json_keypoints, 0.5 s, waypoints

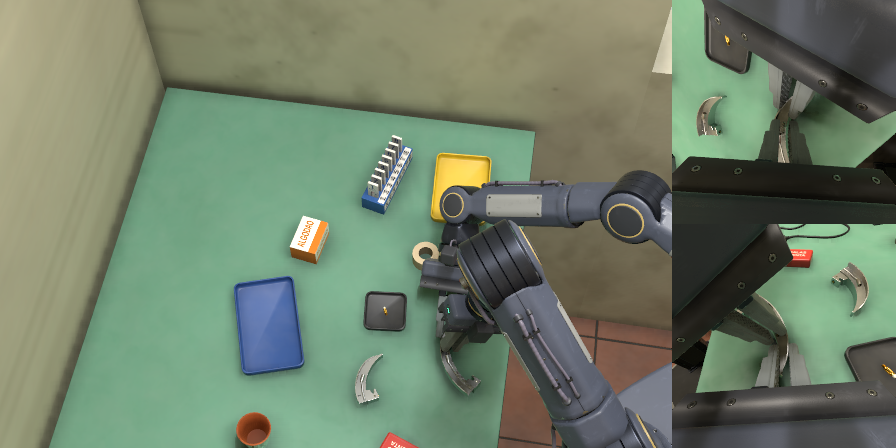R 439 234 19, -62 52 -58, 65 76 -3, 11. L 409 242 33, 7 40 -91, -32 -86 -40, 10. Camera -254 717 1807, 47 -20 -86, -47 -88 -5
{"right": {"points": [513.7, 171.9, 88.7, 428.5, 222.5, 19.1, 449.1, 246.2, 18.3]}, "left": {"points": [399.6, 193.7, 142.9, 403.8, 229.2, 27.4, 413.4, 254.9, 39.5]}}

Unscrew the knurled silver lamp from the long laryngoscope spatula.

{"right": {"points": [513.1, 172.0, 86.8, 432.1, 226.6, 16.4, 445.3, 241.8, 15.9]}, "left": {"points": [385.6, 181.3, 129.9, 400.6, 230.1, 20.3, 410.6, 253.5, 36.2]}}
